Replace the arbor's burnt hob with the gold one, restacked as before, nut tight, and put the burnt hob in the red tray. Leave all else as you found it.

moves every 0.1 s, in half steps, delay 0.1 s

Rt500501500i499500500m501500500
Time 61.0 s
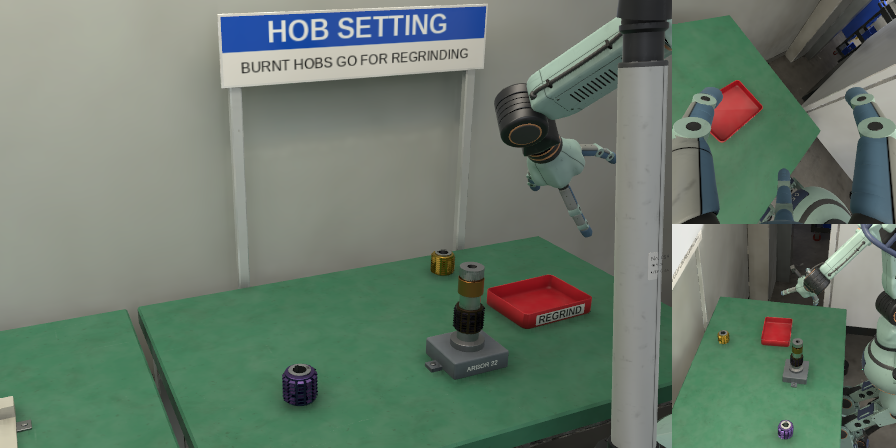C521 R608604570556565552573491432142t500418647i571541647m429541647e634517496

R497500497500500503500t500512500i490494500m510494500
R490502493499500507500
R479504487497502516500t500510499i491495499m509495499
R468506479494504524500t500507499i491495499m509495499
R460508472493504532500t500506500i490495500m510495500
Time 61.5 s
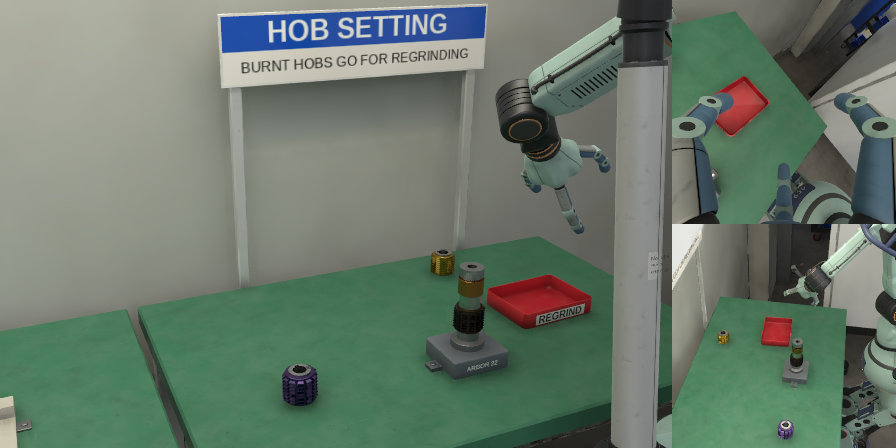C521 R605605568551570550573496432121t500431647i559534647m441534647e635517495

R456510468492502536500t500505500i490494500m510494500
R454510467492502536500t500506500i489494500m511494500
R453510466492504536500t500507500i490494500m510494500
R453510469492504536500t500508500i490494500m510494500
R453510469491504537500t500508500i490494500m510494500
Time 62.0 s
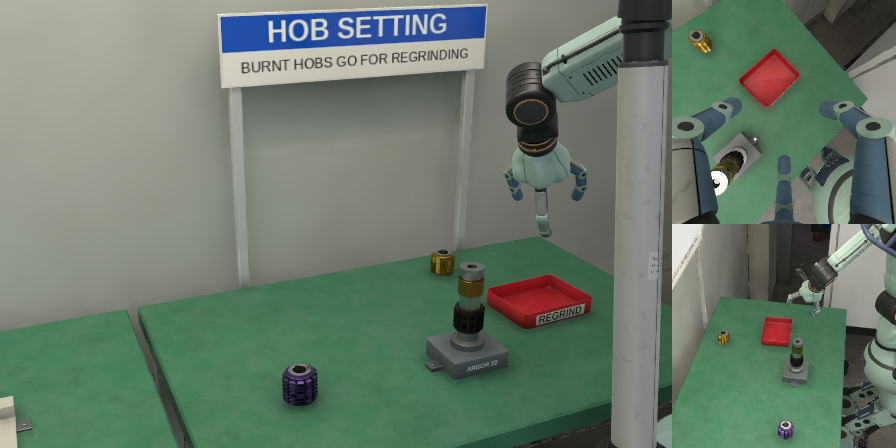C521 R591608559527586544569515429091t500441646i544526647m456526647e641516491

R454510467491504537500t500509500i490494500m510494500
R454510467491504537500t500509500i496497500m504497500
R454510467492504536500t500511500i496498500m504498500
R454512467492504536500t500511500i498499500m502499500
R454512467491502537500t500510498i485491496m515491496
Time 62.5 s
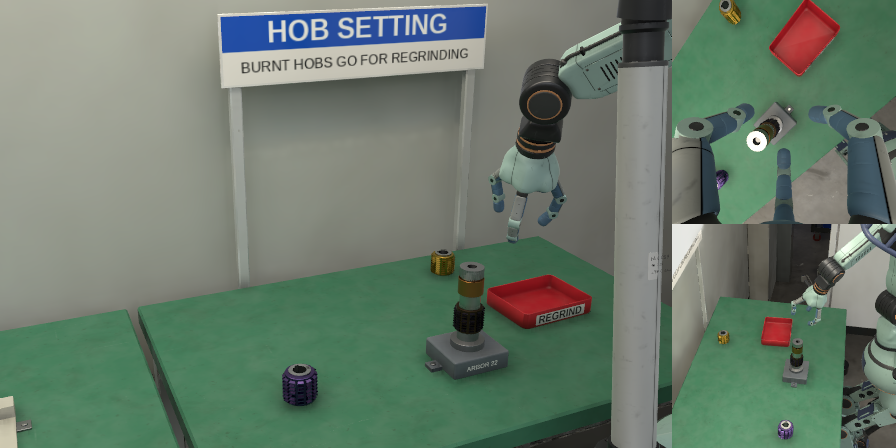C521 R578611549497593536558531425066t500456647i534520647m466520647e647516487

R456512468491502537500t500504500i499499500m501499500
R457512470492504536500t500513497i485492495m515492495
R457512470492504533500t500500501i506504502m494504502
R468508476494502527500
R479506484497500519500
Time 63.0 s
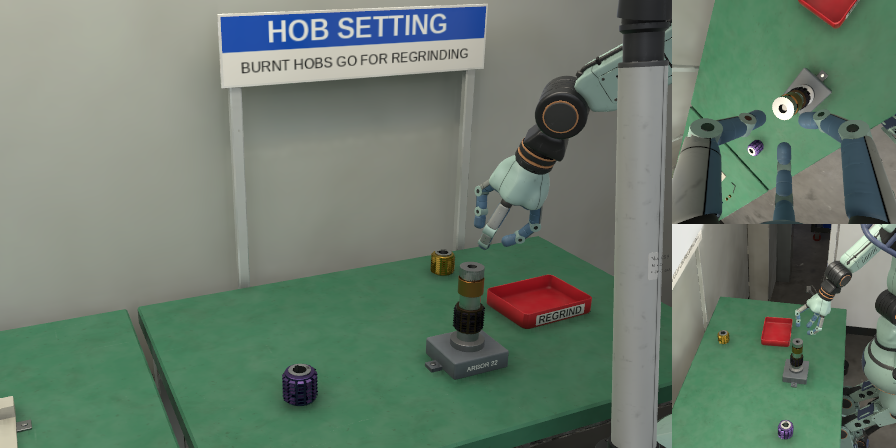C521 R564615540466589530542543420051t500465646i529517646m471517646e652517484

R491502492498500509500
hold
R499502499
hold
R500500500t500501500i499499500m501499500
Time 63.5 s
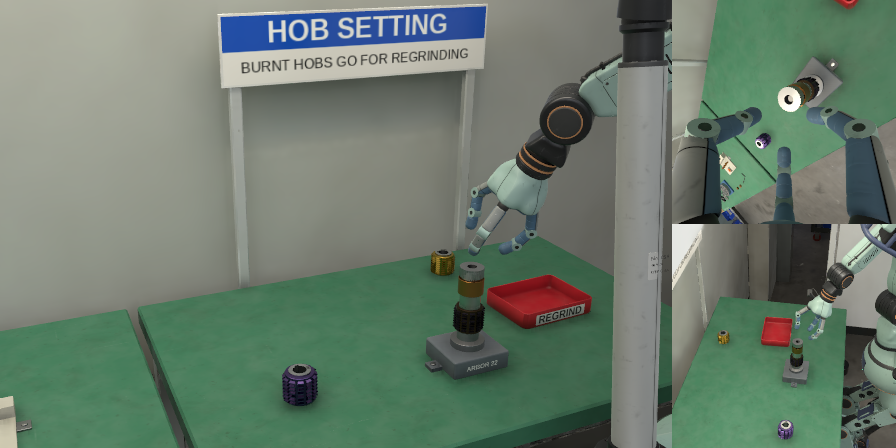C521 R563615539463588529541543420059t500463646i532519647m468519647e652517484

R500502503499500499500
R499504504496500496500
R495508509491500489500
R492512515486500482500
R490518518482500476500
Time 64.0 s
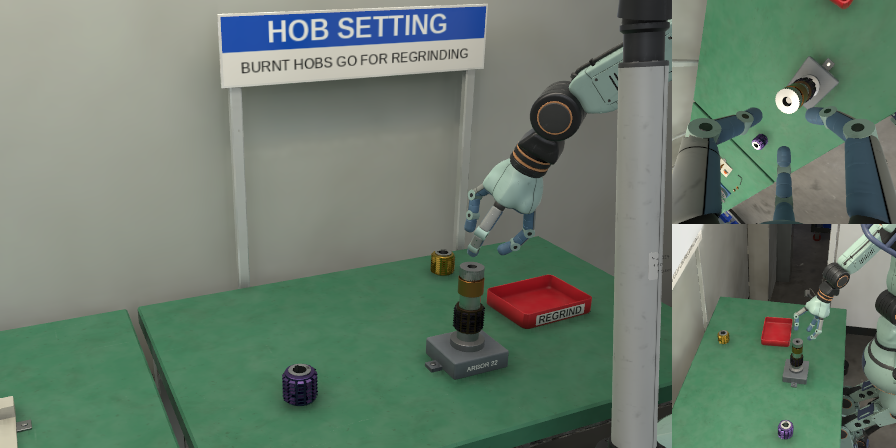C521 R562617541470593523544535417056t500464646i531518647m468518647e646516487

R491520519479500473500
R491520522479500473500
R491522522479500473500
R491520516482500476500
R492514512486500482500t500501500i499499500m501499500
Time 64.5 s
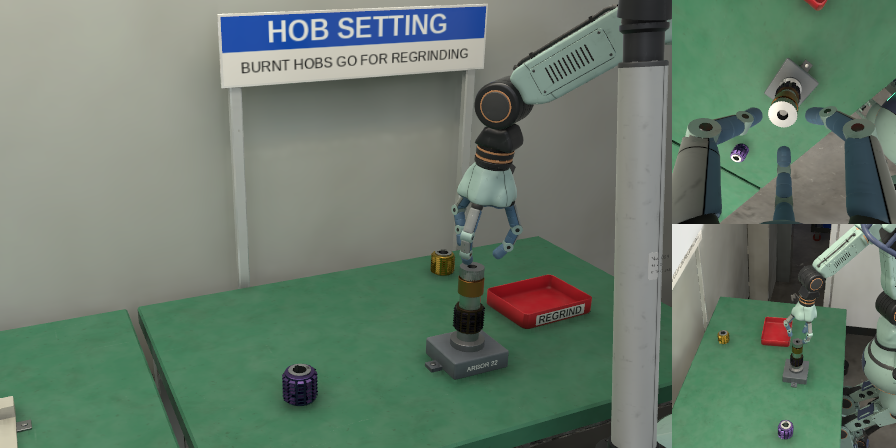C521 R561622545493600505549508413056t500464646i531518647m468518647e631518498

R496518507491500489500t500503500i496498499m504498499
R499530504t500507498i490494497m510494497
R500536503t500501500i500500499m500500499
R501532501t500500501i501501501m499501501
R500520500500514500500
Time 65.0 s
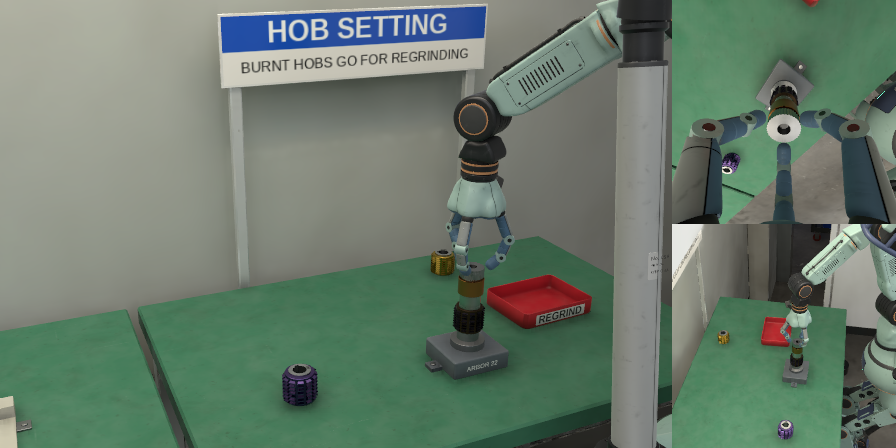C521 R560630547500600500549500413048t500467646i528516646m472516646e622521505

R500508500500536500500
R500502500500564500500
R500500500500590500500
R500500500500602500500
R500500500500606500500
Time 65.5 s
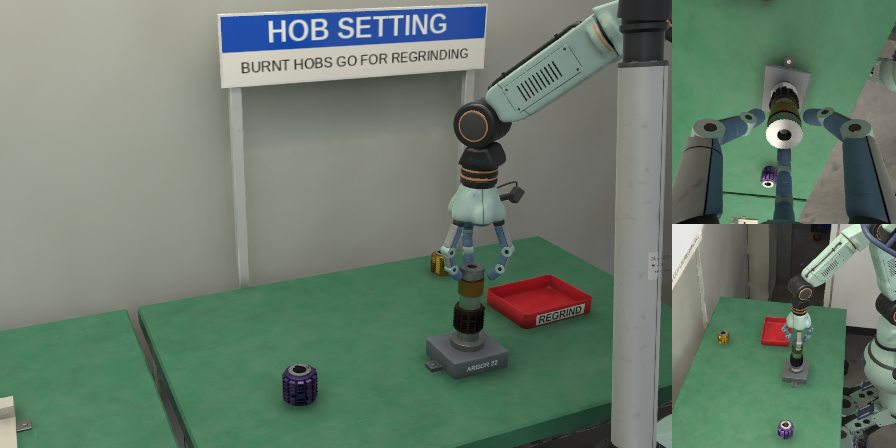C521 R560631547500600500486500401050t500467647i529517647m471517647e621521505

R500500500500606500500
R500500500500608500500
R500500500500608500500
R500500500500608500500
R500500500500606500500
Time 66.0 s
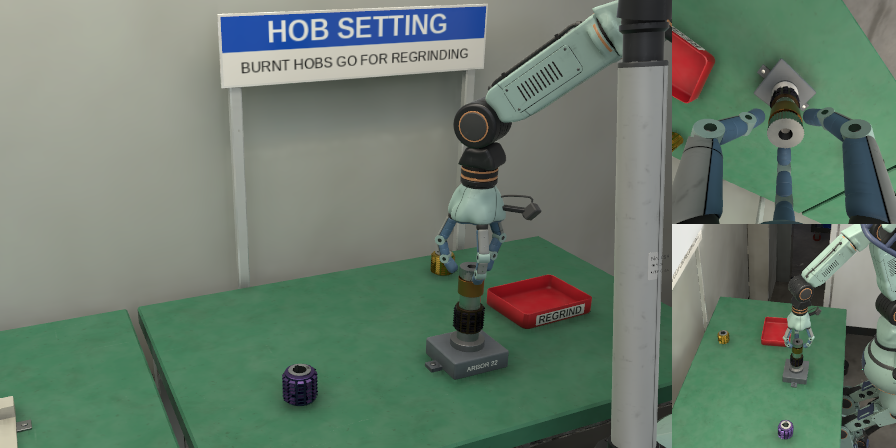C521 R560631547500600500413500451050t500467647i529517647m471517647e621521505

R500500500499606501500t500502500i499499500m502499500
R500500500499594501500t500506500i495497500m505497500
R500500500500572500500
R500500500499542499500t500506500i495497500m505497500
R500500500500518500500t500506500i495497500m505497500
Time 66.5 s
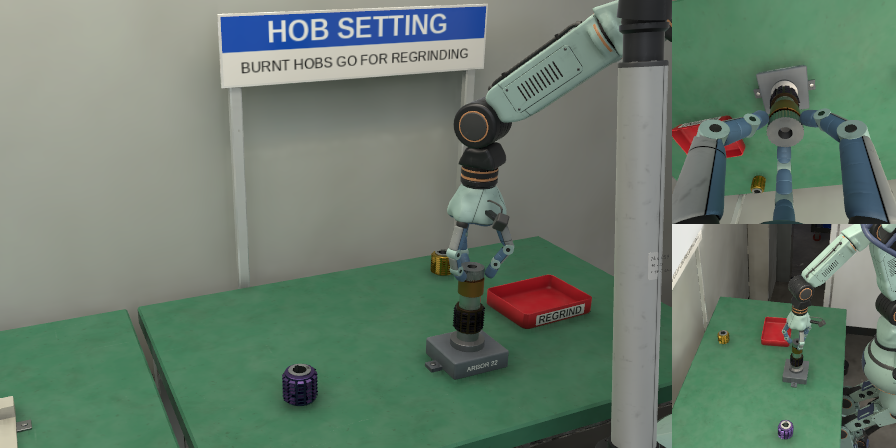C521 R560631546500600500405500531041t500472647i525515647m475514647e621521505

R499500501t500506500i499500500m505497500
R499500501500500500500t500502499i498499499m501499499
Rt500515493i481489491m517490491
Rt500527486i466481479m531482480
R500500500500494500500t500526487i468483481m529483482
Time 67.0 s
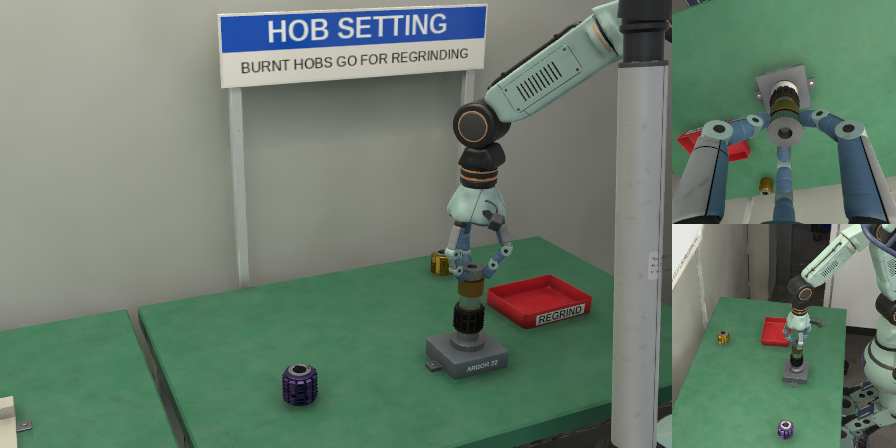C521 R560631547500600500406500535035t500475647i524513647m479512646e621521506

R500498500500486500500t500528485i466481478m532482479
R500498500500478500500t500526486i468481479m530483480
R499498501500470500500t500524488i470482482m529484483
R499498501500458500500
R499498499500444500500
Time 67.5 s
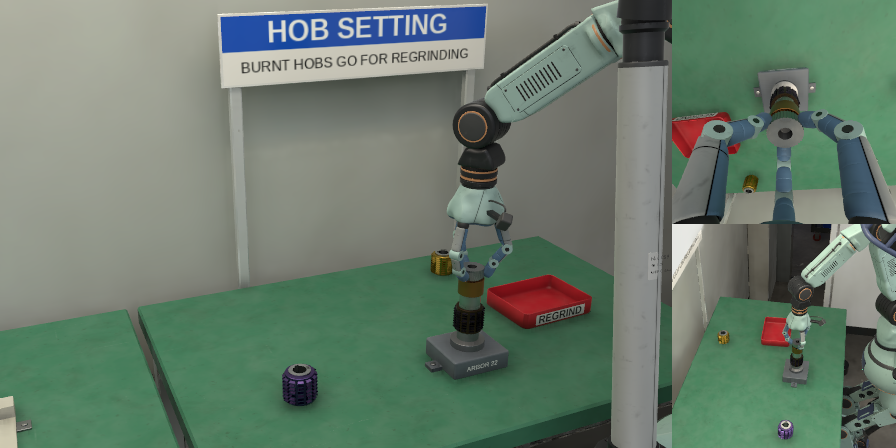C521 R560631547500600500401500516034t500476646i523513647m479512646e621521506

R499498499500426500500m529484482
R499498499500408500500
R499498499500396500500t500527485i467480477m533482478
R499498499500392500500t500526487i469481480m531483480
R500498497500392500500t500529484i466479476m534481476
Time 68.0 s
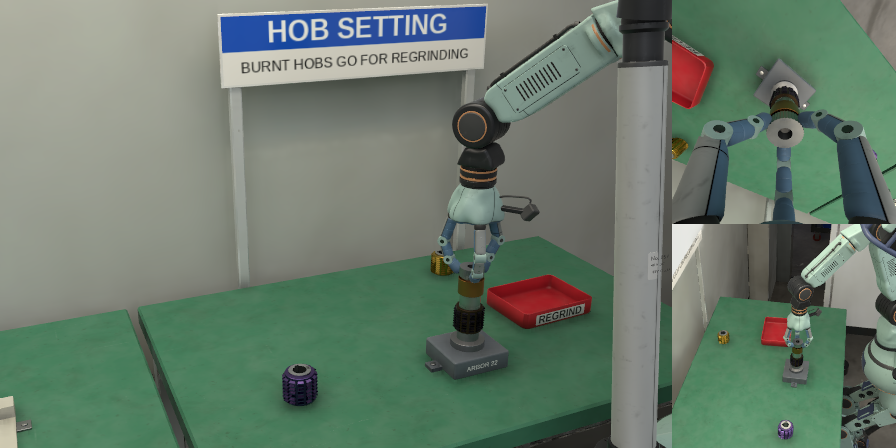C521 R560631547500600500421500439034t500476646i523513646m479512646e621521506

R501498499500394500500t500532482i463477472m537480473
R501498499500394500500t500533480i461476470m539479470
R501498499500392500500
R501498499500392500500
R501498499500392500500t500531482i463477472m537480472
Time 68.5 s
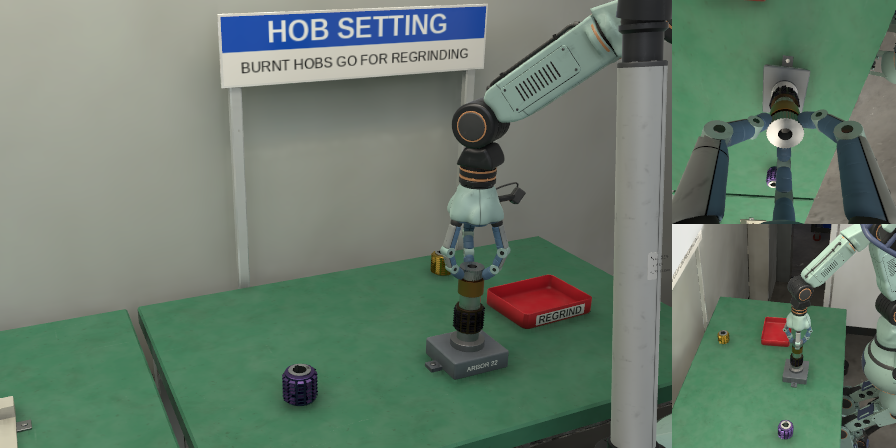C521 R560631546500600500510500401033t500476646i522513646m479512646e621521506

R501498499500406500500t500516493i480488490m520489490
R501498499500426500500t500499500i500500501m500500501
R501500499501470501500t500498500i502501500m498501500
R501500499501520501500t500496500i504502500m497502500
R501500499500562500500t500495499i505502499m496503499
